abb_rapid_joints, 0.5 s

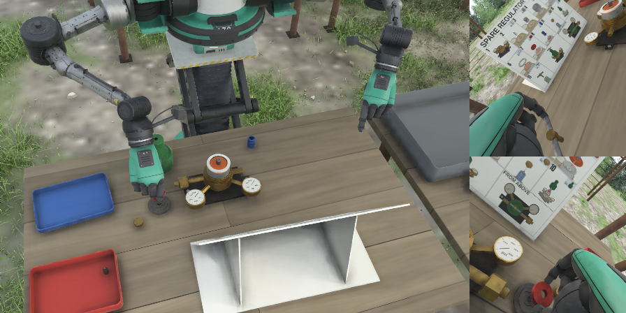R joints 92 72 -89 111 59 -58 49, 548 -288 63, 0 0 -100, 100 0 0, 20, tips 15 21 124, 15 69 125, 6 44 65, -10 41 58, -21 40 53. L joints 74 78 -57 111 92 -64 -4, 505 288 142, -1 0 -100, -82 58 1, 43, tips 15 -8 125, 15 -85 125, 6 -45 63, -10 -43 56, -22 -42 51. Torso joints 223. Base. Camera 1217 -322 982, -61 21 -76, 29 96 4
T_ROB_R: MoveAbsJ [92.0,71.7,-89.5,111.2,59.1,-58.1,48.7], vmax, fine, tool0;
T_ROB_R: g_MoveTo 20.4;
T_ROB_R: Set_thumb [15.0,21.1,124.3];
T_ROB_R: Set_index [14.9,69.3,125.4];
T_ROB_R: Set_middle [6.4,43.8,65.2];
T_ROB_R: Set_ring [-9.7,41.2,58.5];
T_ROB_R: Set_little [-21.4,40.5,53.0];
T_ROB_L: MoveAbsJ [74.5,78.0,-57.2,110.5,91.6,-63.8,-4.5], vmax, fine, tool0;
T_ROB_L: g_MoveTo 42.6;
T_ROB_L: Set_thumb [15.3,-7.6,124.7];
T_ROB_L: Set_index [14.9,-85.5,125.3];
T_ROB_L: Set_middle [6.1,-44.8,62.9];
T_ROB_L: Set_ring [-10.4,-43.4,55.7];
T_ROB_L: Set_little [-21.9,-41.6,51.1];
Set_torso [223.2];
Set_base [0.0,0.0,0.0];

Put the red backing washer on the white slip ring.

T_ROB_R: MoveAbsJ [99.6,64.0,-84.6,114.9,63.9,-72.6,54.4], vmax, fine, tool0;
T_ROB_R: g_MoveTo 5.6;
T_ROB_R: Set_thumb [15.2,28.4,122.6];
T_ROB_R: Set_index [15.9,61.1,123.8];
T_ROB_R: Set_middle [6.5,44.5,64.8];
T_ROB_R: Set_ring [-9.8,41.2,58.5];
T_ROB_R: Set_little [-21.2,41.2,52.4];
T_ROB_L: MoveAbsJ [74.2,77.8,-57.4,110.3,91.5,-63.5,-4.6], vmax, fine, tool0;
T_ROB_L: g_MoveTo 27.5;
T_ROB_L: Set_thumb [16.0,-20.6,124.4];
T_ROB_L: Set_index [16.4,-73.0,125.4];
T_ROB_L: Set_middle [6.1,-44.9,62.8];
T_ROB_L: Set_ring [-10.6,-43.7,55.4];
T_ROB_L: Set_little [-21.2,-40.9,51.3];
Set_torso [225.4];
Set_base [0.1,0.0,0.0];
